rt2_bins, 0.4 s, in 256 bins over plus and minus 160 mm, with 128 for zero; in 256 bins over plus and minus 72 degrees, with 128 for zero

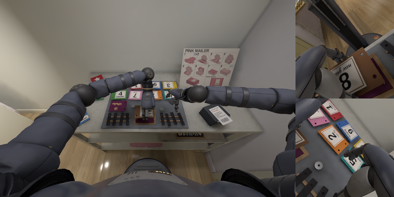R 479 -151 118, 1 1 -100, 94 35 1, 96, tips 15 -8 124, 23 102 125, 6 103 125, -10 40 67, -21 39 59. L 439 15 89, -2 0 -100, 100 0 -2, 86, tips 15 4 125, 24 -98 126, 6 -98 125, -10 -42 56, -22 -42 51. Base. Head 0 52. Camera 125 0 616, 61 0 -79, 0 -100 0

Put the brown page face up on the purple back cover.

0 128 128 128 128 128 128 2 128 128 128 128 128 128 128 128 128 128 128 128 128 128 128 129 129 121 128 128 128 65 128 128 128 128 128 128 128 128 128 128 128 128 128 128 128 128 128 128 128 128
